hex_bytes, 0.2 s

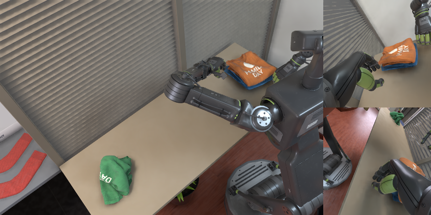R 501 1262 1050, -3 100 4, -89 -1 -46, 5, tips 15 37 124, 21 57 126, 4 57 125, -13 57 122, -28 60 109. L 173 1127 1058, 27 94 23, -47 33 -82, 31, tips 14 -24 124, 21 -69 125, 4 -70 125, -13 -70 122, -28 -72 109. Base. Camera 1290, -9 79 60, 99 12 0

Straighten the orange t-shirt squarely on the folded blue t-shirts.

7F37FB823800800800F16800800800800800800800800800800800800800800800800800800800800800AE6800800800800800800800800800800800800800800800800800800
